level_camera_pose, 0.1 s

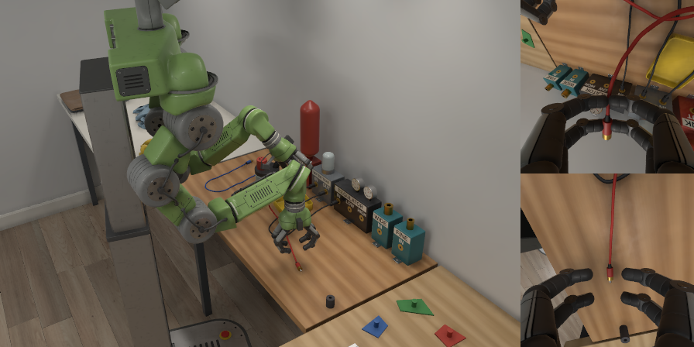R 61 992 1233, 0 100 0, 97 0 25, 36, tips 19 -25 131, 18 26 131, -18 26 131, -18 -26 130. L 106 862 1450, 63 77 -5, -41 38 83, 0, tips 19 8 130, 18 -6 129, -18 -11 130, -18 12 130. Base. Camera 1061, -2 51 86, 100 5 0
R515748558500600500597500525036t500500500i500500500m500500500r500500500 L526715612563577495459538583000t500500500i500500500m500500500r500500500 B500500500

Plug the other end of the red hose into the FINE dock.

R515753559500600500597500525027t500504500i500495500m500495500r500505500 Lt500479482i500530473m500534472r500466473
